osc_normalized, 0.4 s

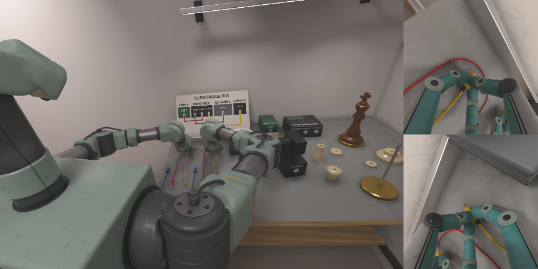R 713 -113 30, 58 9 -81, -80 -13 -59, 3, tips 0 -5 142, 12 3 145, -11 3 145. L 693 21 31, 59 1 -81, 81 2 59, 3, tips 0 5 142, 12 -3 145, -11 -3 144. Base. Camera -116 -290 629, 82 23 -51, 21 -97 -10

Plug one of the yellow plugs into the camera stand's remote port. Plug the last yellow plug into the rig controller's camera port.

[-0.001, -0.001, 0.052, 0.000, 0.000, 0.000, 0.82, 0.000, -0.002, 0.007, -0.012, 0.012, -0.008, 0.007, 0.007, -0.006, -0.002, 0.001, 0.049, 0.000, 0.000, 0.000, 0.84, 0.000, 0.006, 0.006, -0.007, -0.006, -0.005, 0.007, -0.006, -0.006, 0.000, 0.000, 0.000]
